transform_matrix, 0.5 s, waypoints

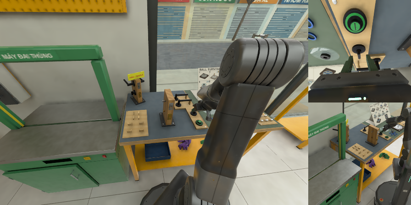R 519 273 64, 34 46 -82, -81 59 0, 40. Base. Head 47 38. Camera -111 64 589, 54 58 -61, 73 -68 0
matrix: -0.485 -0.806 0.339 0.519 -0.660 0.592 0.462 0.273 -0.573 0.000 -0.819 0.064; gripper: 0.040
base: 0.000 0.000 0.000
head: 0.822 0.659

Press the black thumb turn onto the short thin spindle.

matrix: -0.491 -0.801 0.342 0.532 -0.656 0.599 0.459 0.288 -0.573 0.001 -0.820 0.034
